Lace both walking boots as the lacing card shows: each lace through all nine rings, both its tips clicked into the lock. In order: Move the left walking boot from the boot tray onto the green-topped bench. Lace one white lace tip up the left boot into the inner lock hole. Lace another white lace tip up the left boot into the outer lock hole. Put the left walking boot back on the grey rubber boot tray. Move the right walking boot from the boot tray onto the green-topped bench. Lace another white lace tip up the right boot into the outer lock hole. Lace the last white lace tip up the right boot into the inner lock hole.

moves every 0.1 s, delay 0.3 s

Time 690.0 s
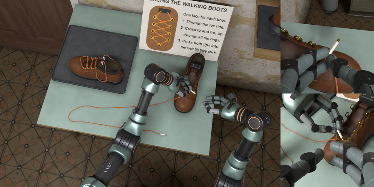C568 R575797358436556554575529559008t500487645i512512647m488512647e590818272 L558812379566575499492505400000t500506647i512494648m488495648e488807318

R502529521499499500500 L495495502489481518500
R501531520 L495495502489480518500
R501531518499499499500 L497498501490481517500t500493497
R500528514 L498503501494486512500
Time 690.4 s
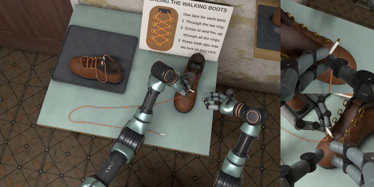C568 R577806365436556552574530560008t500487645i512512647m488512647e588817274 L556812380549587501515493401000t500506647i512494648m488495648e493797319

R500522510499500499500 L500508501498491506500
R499514506 L502510501501495502500
R499506503500500499500 L503509500502498500500
L502505499
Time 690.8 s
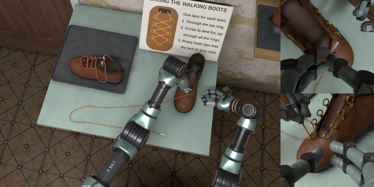C568 R578818372435557550574531560008t500487645i512512647m488512647e587816275 L555812381530595500538488408000t500506647i512494648m488495648e496787319

L500502499501500499500
R499499499
hold
hold
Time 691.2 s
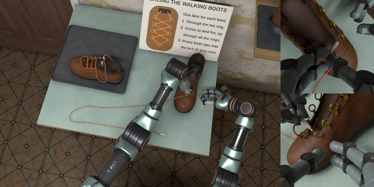C568 R578822374435558550574531560008t500487645i512512647m488512647e587815275 L556816381529596503542490410000t500506647i512494648m488495648e497789318

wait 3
R500499498
hold
hold
R500499499
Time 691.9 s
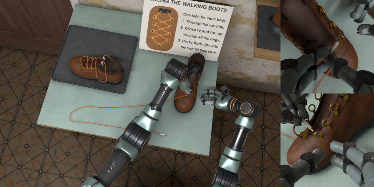C568 R578822374435558550574531560008t500487645i512512647m488512647e587815275 L556816381529596503542490410000t500506647i512494648m488495648e496790318

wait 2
R496499500
R493499502500501500500 L500499499500500501500
R491499502 L500500499
R492500502499501500500 L501500499501500501500
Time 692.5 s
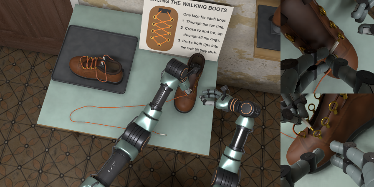C568 R578822374435558550574531560008t500487645i512512647m488512647e587815275 L556816381529596503542490410000t500506647i512494648m488495648e496789318

R495500501 L503502498
L507503497
R498499500 L509504496
R497500500 L509504496
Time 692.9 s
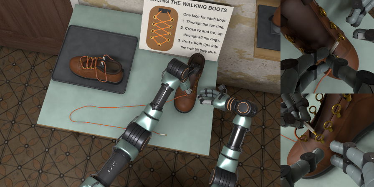C568 R575823375436558550575531559008t500487645i512512647m488512647e585815276 L557817381528596504542491410000t500506647i512494648m488495648e497788318

R495501501 L508503497
R492502503 L507503497
R492502503 L505502497
R494501502 L503501498
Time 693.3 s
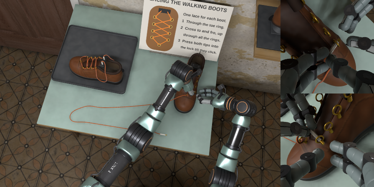C568 R574823376436558550575531559008t500487645i512512647m488512647e584815276 L560818380528596504542491410000t500506647i512494648m488495648e498787317

R497501500 L501499499
L500499498
R499499499
hold
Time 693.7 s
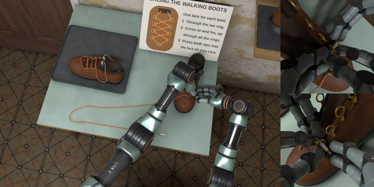C568 R572824377436558550575531559008t500487645i512512647m488512647e582815277 L563819380528596504542491410000t500506647i512494648m488495648e499785317

hold
Rt500505500i500495500m500495500
hold
Rt500505500i500495500m500495500
hold
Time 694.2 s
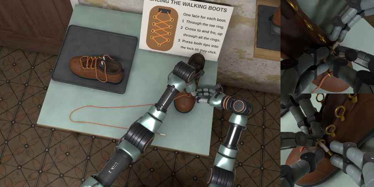C568 R572824377436558550575531559006t500488645i512511647m488511647e582815277 L563819380528596504542491410000t500506647i512494648m488495648e499785317

Rt500503499i500497499m500498499
Rt500505497i500495497m500497498
Rt500506497i500494497m500496498
Rt500507497i500493497m500496498
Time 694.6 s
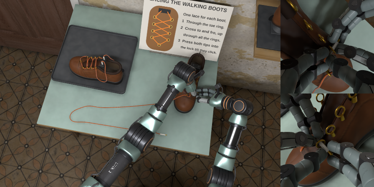C568 R572824377436558550575531559000t500492646i512508647m488506646e582815277 L563819380528596504542491410000t500506647i512494648m488495648e499785317

hold
hold
Rt500505498
hold
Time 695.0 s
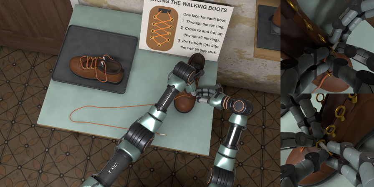C568 R572824377436558550575531559000t500493645i512508647m488504645e582815277 L563819380528596504542491410000t500506647i512494648m488495648e499785317

Lt500494497m500504498
Lt500497498i500503498m500501498
Lt500502499i500498499m500497499
Lt500505499i500496499m500495499
Lt500505499i500495499m500495500
Lt500504499
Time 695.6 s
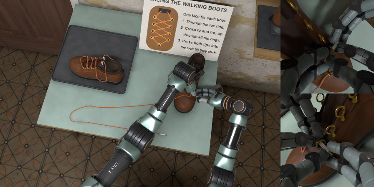C568 R572824377436558550575531559000t500493645i512508647m488503645e582815277 L563819380528596504542491410000t500507646i512494647m488494647e499785317

Lt500501500i500498500
hold
R500499499
R502500499 Li500501500
R505501498
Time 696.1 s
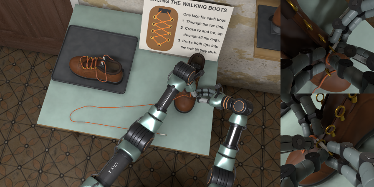C568 R572824377436558550575531559000t500493645i512508647m488503645e582815277 L563819380528596504542491410005t500511645i512490646m488490647e499785317

R508502498
R511502497
R511501498
R509500499
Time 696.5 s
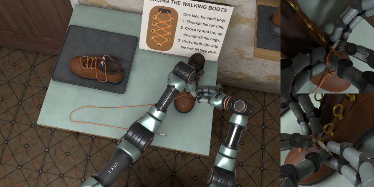C568 R573825377436558550575531559000t500493645i512508647m488503645e583815277 L563819380528596504542491410004t500511645i512490647m488490647e499785317

R504499500
hold
R500499499
hold
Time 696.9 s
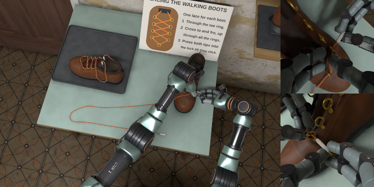C568 R577826377436558550575531559000t500493645i512508647m488503645e586814276 L563819380528596504542491410004t500511645i512490646m488490647e499785317

hold
hold
R501498500 L497496498
R503498501 L495493498
R506497501 L493488499
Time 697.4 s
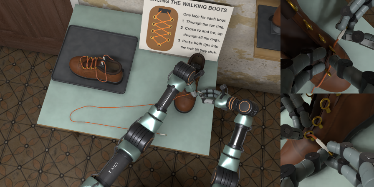C568 R578826377436558550575531559000t500493645i512508647m488503645e586814276 L563819380528596504542491410004t500511645i512490646m488490647e499785317

R508495501 L492484499501501499500t500504500i500495500m500496500
R508491501500501500500 L492483498503505498500t500513500i500487500m500488500
R505488499499502499500 L494485498507509497500t500515500i500484500m500485500
R499486495496507498500 L497488499511515495500i500488500
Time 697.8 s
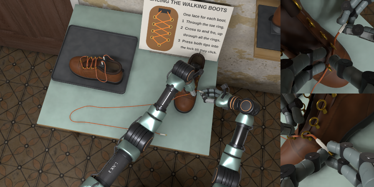C568 R580825377436558550575531559000t500493645i512508647m488503645e587812277 L561816380528596504542491410004t500511645i512490646m488490647e499786317

R493483491492512498500 L500491499515520493500t500506500
R489482489488518497500 L502492499517522491500
R487482488486522496500 L502493499517523491500
R488485489486523496500 L502493500518523491500
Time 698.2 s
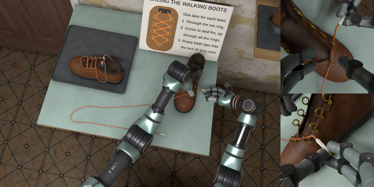C568 R582821377440561552579533552000t500493645i512508647m488503645e588811277 L560811380535593510527500404033t500526646i512475646m488476647e498791316

R490488492487520496500 L502494500518523491500
R493492495491513497500 L504496500515521492500
R496495497495507498500 L505498500512517494500
L508502499508510496500
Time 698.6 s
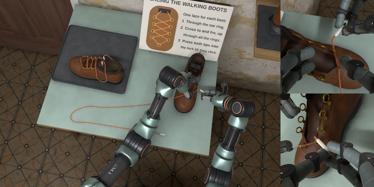C568 R577815373459573554591536519000t500493645i512508647m488503645e580815278 L561808380553583518496523403036t500527646i512474646m488474647e497802314

L510506497504505498500
L512508496
L512508497
L508506498
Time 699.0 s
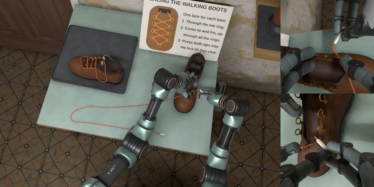C568 R576813372466578553593535508000t500493645i512508647m488503645e575814280 L565808380563576517478539410036t500527646i512474646m488474647e495808312

L505504498
L502501498
hold
hold
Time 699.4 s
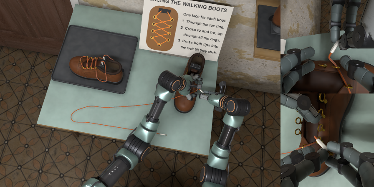C568 R576813372466578553593535508000t500493645i512508647m488503645e575814280 L569811379563576517478539410036t500527646i512474646m488474647e496808311

hold
hold
L500499499
hold
